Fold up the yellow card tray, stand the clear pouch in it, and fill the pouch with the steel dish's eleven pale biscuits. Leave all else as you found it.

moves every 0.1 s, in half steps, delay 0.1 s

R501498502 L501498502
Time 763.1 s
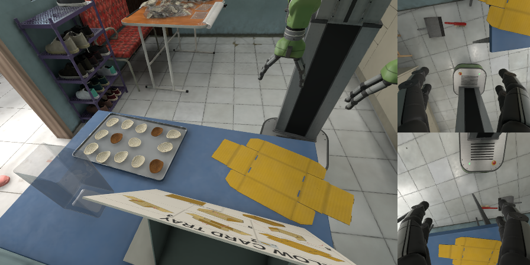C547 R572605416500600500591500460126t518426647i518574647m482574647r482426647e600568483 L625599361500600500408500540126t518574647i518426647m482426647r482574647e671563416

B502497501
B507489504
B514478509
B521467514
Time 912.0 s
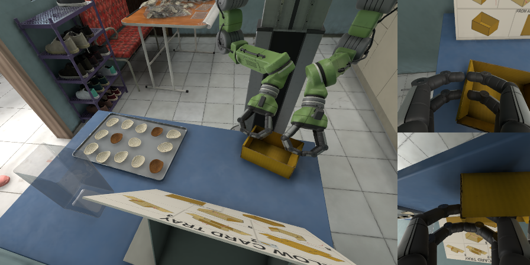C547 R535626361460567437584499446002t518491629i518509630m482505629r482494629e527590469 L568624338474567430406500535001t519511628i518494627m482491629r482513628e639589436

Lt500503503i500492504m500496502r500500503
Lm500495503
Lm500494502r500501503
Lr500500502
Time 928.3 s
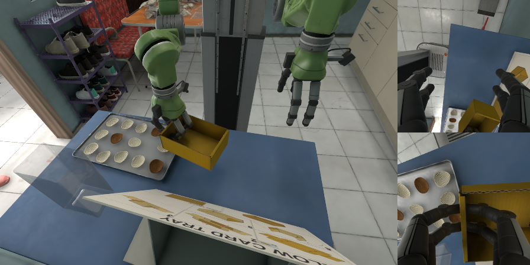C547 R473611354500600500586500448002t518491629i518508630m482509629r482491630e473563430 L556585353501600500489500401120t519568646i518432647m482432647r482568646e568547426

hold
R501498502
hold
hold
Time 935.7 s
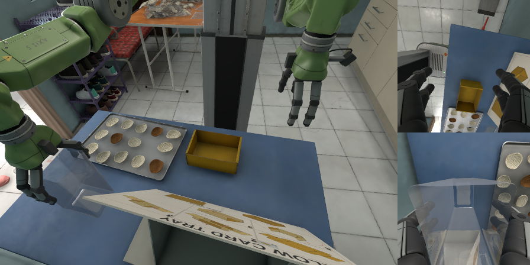C547 R410602314500600501525499597108t519438647i518562647m482562647r482438647e442529383 L557585353500600500490500401120t519568646i518432647m482432647r482568646e568547426

hold
R502496504
hold
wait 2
Rt500516502i500486502m500486502r500513502
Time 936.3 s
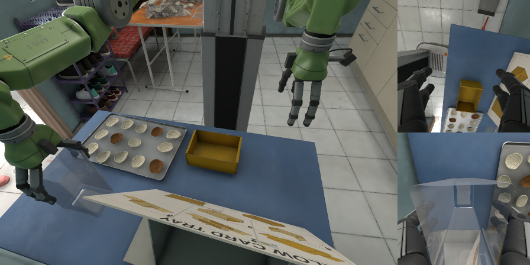C547 R410602314500600500525500597108t519438647i518562647m482562647r482438647e442529384 L557585353500600500490500401120t519568646i518432647m482432647r482568646e568547426

Rt500526503i500483502m500483502r500517502
Rt500524502i500483502m500483502r500517502
Rt500516499i500483500m500483500r500517500
Rt500509498i500485499m500485499r500515499
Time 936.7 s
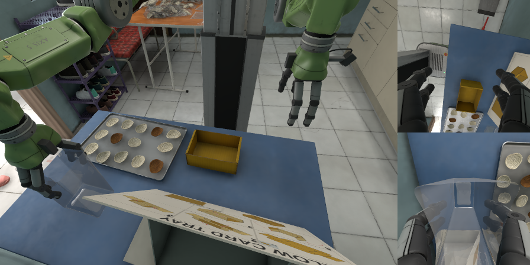C547 R410602314500600500525500597066t519463649i518545649m482545649r482455649e442529384 L557585353500600500490500401120t519568646i518432647m482432647r482568646e568547426

Rt500506497i500488498m500488498r500512498
Ri500492498m500492498r500508498
Rt500501499i500496499m500496499
hold
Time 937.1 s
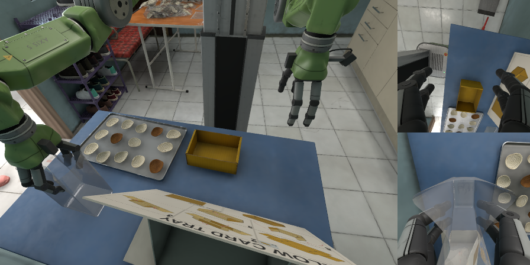C547 R410602314500600500525500597044t519471646i518531647m482531647r482469647e442529384 L557585353500600500490500401120t519568646i518432647m482432647r482568646e568547426

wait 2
R501484502
R501464502
R502436504
R505414504
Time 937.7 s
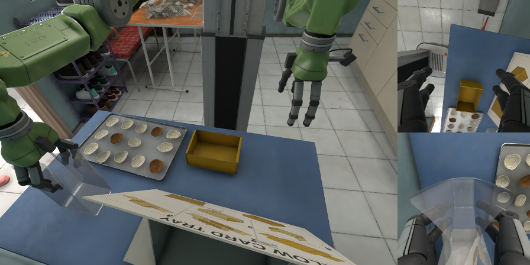C547 R410599314500600500525500597043t519471646i518530647m482530647r482470647e443529384 L557585353500600500490500401120t519568646i518432647m482432647r482568646e568547426

R509404509
R516410518
R538438541
R557468561
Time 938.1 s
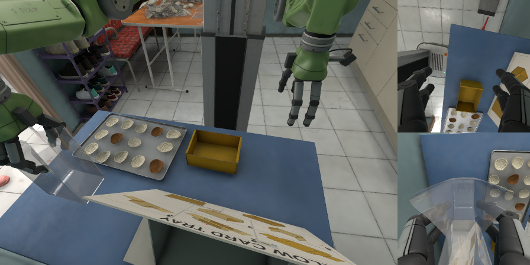C547 R411581316500600499525501597043t519471646i518530647m482530647r482470647e444525386 L557585353500600500490500401120t519568646i518432647m482432647r482568646e568547426

R568490573
R569496575
R569500575
R570500574
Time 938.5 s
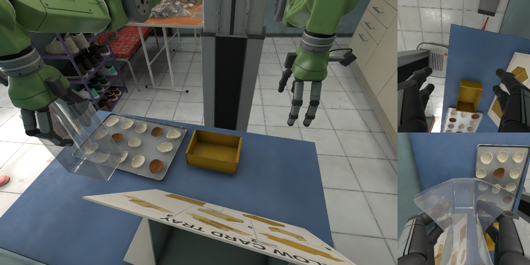C547 R424577329499600499525501597043t519471646i518530647m482530647r482470647e453532399 L557585353500600500490500401120t519568646i518432647m482432647r482568646e568547426

R569500572e541508569 Le499502498
R570500569
R577500561
R585502550
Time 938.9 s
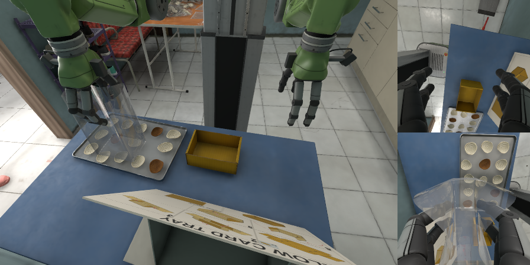C547 R438576344499600499525501597043t519471646i518530647m482530647r482470647e461536415 L557585353500600500490500401120t519568646i518432647m482432647r482568646e568547426

R593502535
R598502519
R599500509
R599500504
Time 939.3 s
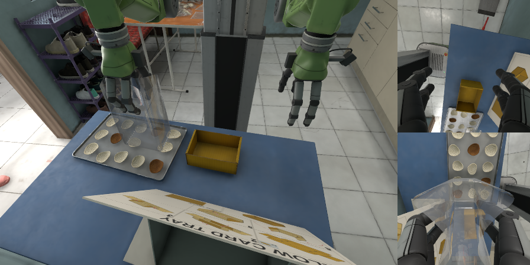C547 R457577351499600500525501597043t519471646i518530647m482530647r482470647e468538424 L557585354500600500490500401120t519568646i518432647m482432647r482568646e568547426

R598500502
R599500504
R598498505499498498500
R599498504
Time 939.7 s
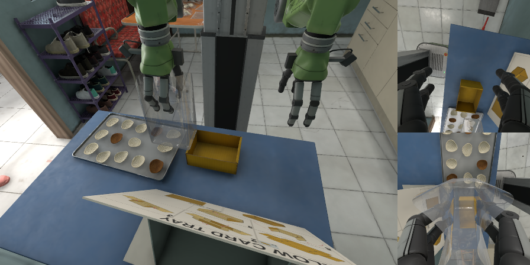C547 R477577352499600500525500597043t519471646i518530647m482530647r482470647e473539424 L557585353500600500490500401120t519568646i518432647m482432647r482568646e568547426

R598498502
R594502503
R581510503
R560518502
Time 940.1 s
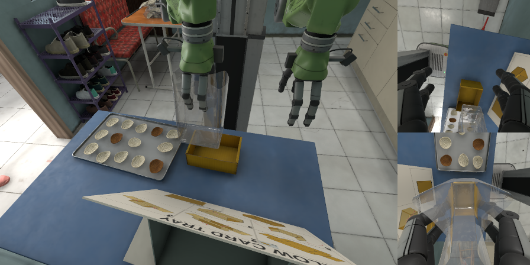C547 R498577352499600500524500597043t519471646i518530647m482530647r482470647e479540422 L557585353500600500490500401120t519568646i518432647m482432647r482568646e568547426

R533516503
R511510503
hold
hold
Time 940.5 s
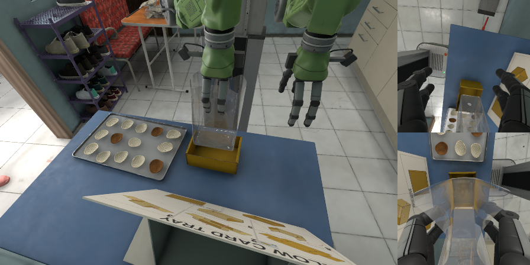C547 R507580352499600500525500597043t519471646i518530647m482530647r482470647e482543420 L557585353500600500490500401120t519568646i518432647m482432647r482568646e568547426

hold
hold
hold
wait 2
R496500502
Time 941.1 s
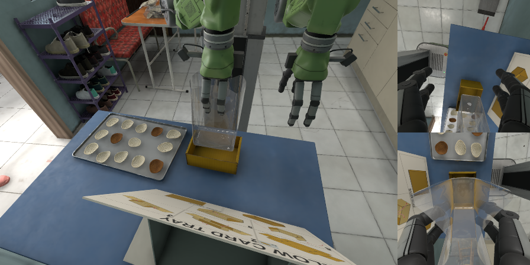C547 R506580352500600500524500597043t519471646i518530647m482530647r482470647e482543421 L557585353500600500490500401120t519568646i518432647m482432647r482568646e568547426

hold
hold
hold
R499520503500502500500
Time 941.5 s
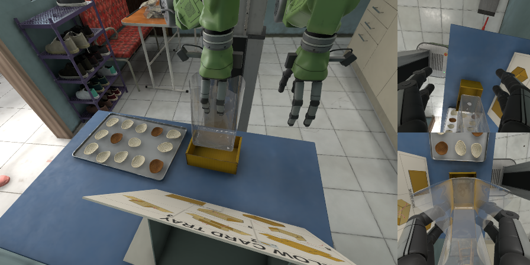C547 R506580352500600500524500597043t519471646i518530647m482530647r482470647e482543421 L557585353500600500490500401120t519568646i518432647m482432647r482568646e568547426

R499544503e497520506
R499560503
R499562503
R499560503
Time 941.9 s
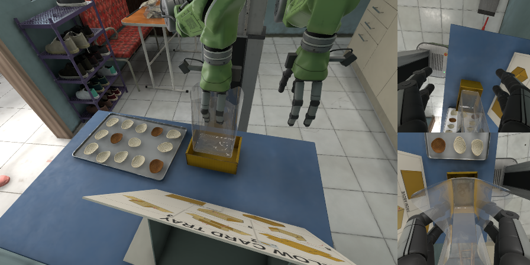C547 R506590352500600501525500597043t519471646i518530647m482530647r482470647e481547421 L557585353500600500490500401120t519568646i518432647m482432647r482568646e568547426

R499554503
R499542503
R499526503
R499512503
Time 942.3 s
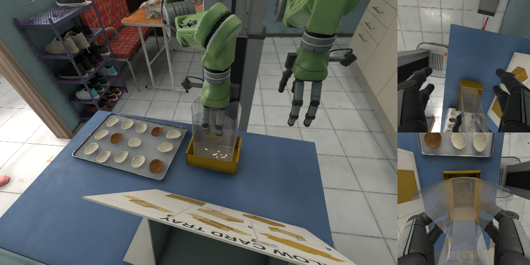C547 R506600352500600500525500597043t519471646i518530647m482530647r482470647e481552423 L557585353500600500490500401120t519568646i518432647m482432647r482568646e568547426

R499504503
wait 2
Rt500498501i500502501m500502501r500498501
Rt500487504i500512503m500513503r500487503
Rt500472504i500528503m500528503r500472503
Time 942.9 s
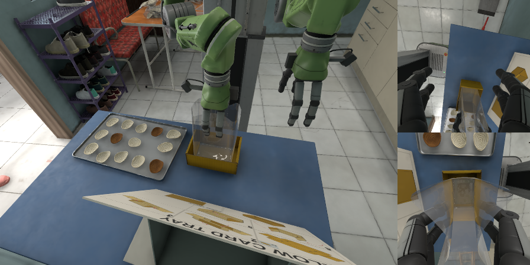C547 R506601352500600500525500597044t519470646i518530647m482530647r482470647e481553423 L557585353500600500490500401120t519568646i518432647m482432647r482568646e568547426

Rt500465501i500537500m500537500r500463500
Rt500472497i500532497m500531497r500469497
Rt500482496i500518496
Rt500491497
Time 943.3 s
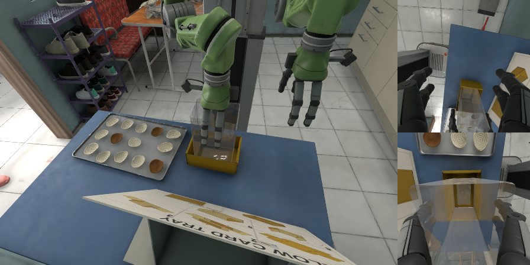C547 R506601352500600500525500597123t519431649i518570648m482570648r482430648e481553423 L557585353500600500490500401120t519568646i518432647m482432647r482568646e568547426

hold
hold
R499454503t500501500
R499410503
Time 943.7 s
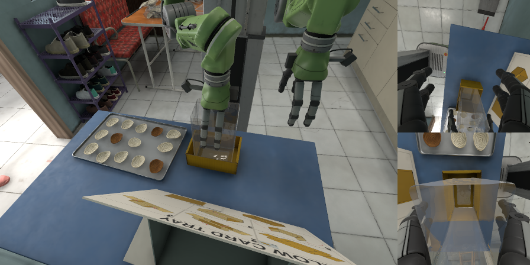C547 R506601352500600500525500597126t519425646i518574646m482573647r482427647e481553423 L557585353500600500490500401120t519568646i518432647m482432647r482568646e568547426

R500388500
R499396503
R499428503
R499466503
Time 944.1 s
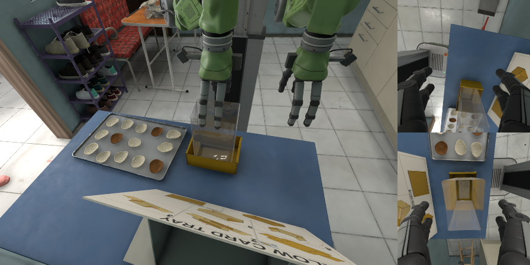C547 R506579352500600499525501597126t519426647i518574646m482573647r482427647e481544421 L557585353500600500490500401120t519568646i518432647m482432647r482568646e568547426

hold
hold
hold
hold
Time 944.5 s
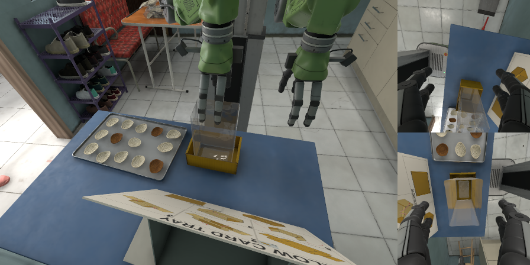C547 R506577352500600500525500597126t519426647i518574646m482573647r482427647e482540420 L557585353500600500490500401120t519568646i518432647m482432647r482568646e568547426

R453498514500508500500t500503500i500497500m500498500r500502500
R404500523500514500500t500508500i500491500m500492500r500508500
R380500529500516500500t500512500i500488500m500489500r500511500
R377502529500516500500t500510500i500488500m500490500r500510500
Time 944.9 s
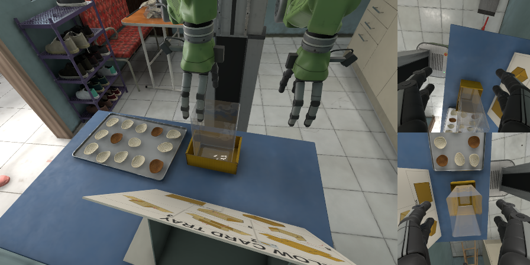C547 R494577355500600500531500595119t519432647i518567647m482568647r482432647e478541424 L557585353500600500490500401120t519568646i518432647m482432647r482568646e568547426

R379514528500516500500t500508500i500488500m500490499r500510499
R387530526501518502500t500505500i500488500m500490500r500510500
R397554523502520504500t500505500i500488500m500490500r500511500
R405572521501520502500t500506500i500488500m500489500r500511500
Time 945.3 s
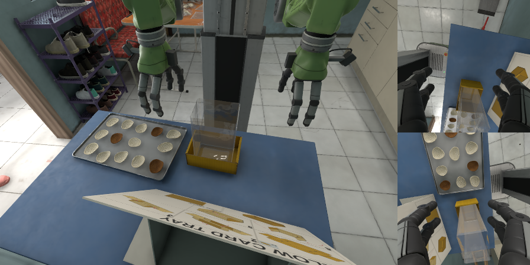C547 R469582360501600500543500590093t519443647i518552647m482555647r482445647e472543432 L557585353500600500490500401120t519568646i518432647m482432647r482568646e568547426

R411586520501520502500t500507500i500488500m500489500r500511500
R415590520499520503500t500508500i500488500m500489500r500511500
R418592520499520503500t500508500i500489500m500489500r500511500
R418594520498520501500t500509500i500495500m500488500r500511500
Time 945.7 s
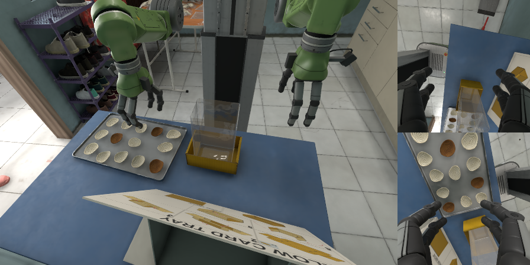C547 R451600364501600501555499583070t519452647i518538647m482542647r482459647e469552436 L557585353500600500490500401120t519568646i518432647m482432647r482568646e568547426

R422596519498520501500t500509500i500496500m500495500r500505500
R430596517499518503500t500509500m500495500r500505500
R452590512497512504500t500500499m500497499r500503499
R476578506t500507498i500486497m500485497r500515497
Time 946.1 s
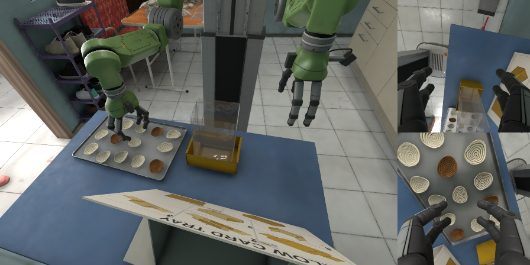C547 R437618367501600501565498576055t519462647i518533647m482534647r482466647e467559436 L557585353500600500490500401120t519568646i518432647m482432647r482568646e568547426

R492550502t500503500i500499500m500499500r500501500
R499526503t500505501
R501508502t500502501
Rt500502500
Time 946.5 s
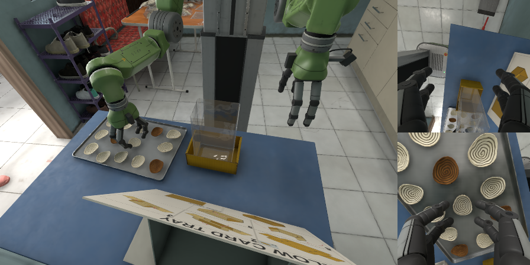C547 R433630367500600500567500574047t519467647i518530647m482530647r482470647e467562437 L557585353500600500490500401120t519568646i518432647m482432647r482568646e568547426

hold
R501500502500500500500
R499502503
R495516503
R491530505
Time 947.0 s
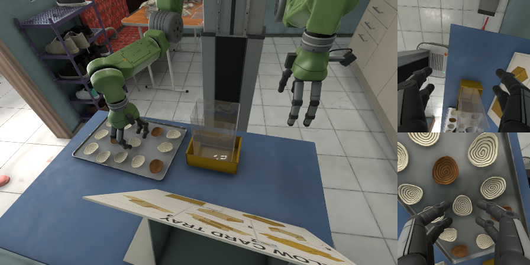C547 R433630367500600500567500574047t519468647i518531647m482531647r482469647e467562437 L557585353500600500490500401120t519568646i518432647m482432647r482568646e568547426

R494526505
hold
hold
Rt500503500i500497500m500497500r500503500
Rt500505500i500495500m500495500r500505500
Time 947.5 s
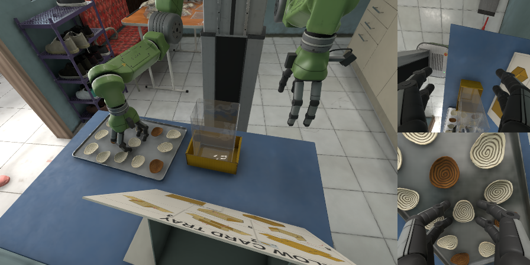C547 R432634368500600500567500574047t519468647i518531647m482531647r482469647e466562436 L557585353500600500490500401120t519568646i518432647m482432647r482568646e568547426

Rt500505500i500495500m500495500r500505500
Rt500505500i500495500m500495500r500505500
Rt500505500i500495500m500495500r500505500
Rt500505500i500495500m500495500r500505500
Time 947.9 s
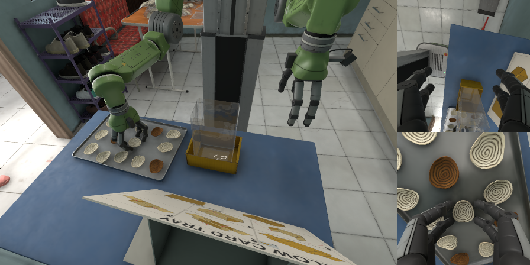C547 R432634368500600500567500574037t519474647i518527647m482527647r482474647e466562436 L557585353500600500490500401120t519568646i518432647m482432647r482568646e568547426

Rt500505500i500495500m500495500r500505500
Rt500505500i500495500m500495500r500505500
Rt500501500i500499500m500498500r500501500
Rt500502499i500496499m500496499r500504499
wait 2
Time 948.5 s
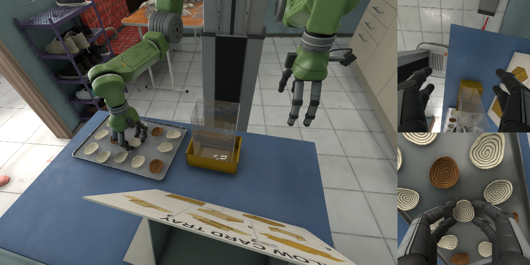C547 R432634368500600500567500574028t519479647i518522647m482524647r482478647e466562436 L557585353500600500490500401120t519568646i518432647m482432647r482568646e568547426

Rr500503499
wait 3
R501498502
R501486502
R501466502500502500500
R511434499500506500500
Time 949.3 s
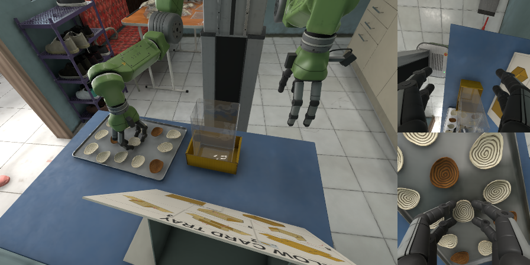C547 R432632368500600500567500574027t519479647i518522647m482523647r482478647e467562436 L557585353500600500490500401120t519568646i518432647m482432647r482568646e568547426

R527406495500514500500
R552394491500528500500
R572394487500542500500
R584398483502548499500
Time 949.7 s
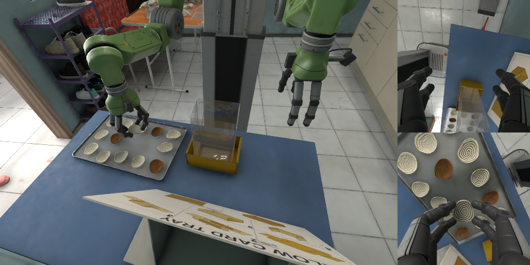C547 R439613366500600499577501564027t519479647i518522647m482523647r482478647e468559438 L557585353500600500490500401120t519568646i518432647m482432647r482568646e568547426

R586400482502550499500
R587402481501550497500
R588402483501550497500
R594408482501550497500
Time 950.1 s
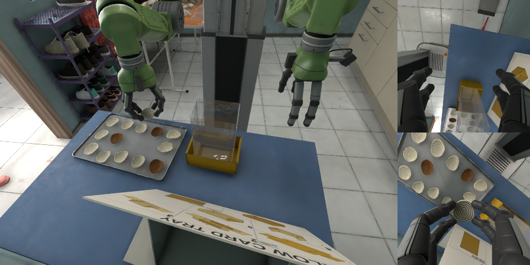C547 R457593362499600499595501532027t519479647i518522647m482523647r482478647e470555436 L557585353500600500490500401120t519568646i518432647m482432647r482568646e568547426

R601420481501550497500
R605446481501542497500
R605470481501534497500
R607486480501530497500
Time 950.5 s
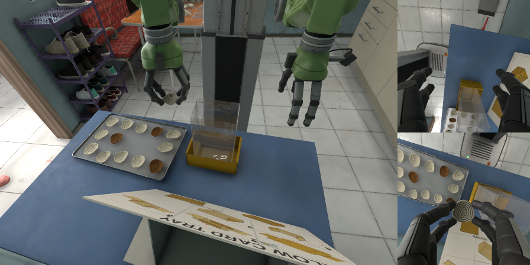C547 R475579359499600499600501503027t519479647i518522647m482523647r482478647e473545431 L557585353500600500490500401120t519568646i518432647m482432647r482568646e568547426

R609496479501530497500
R606508478499530498500
R596522481499528498500
R564556489499516498500
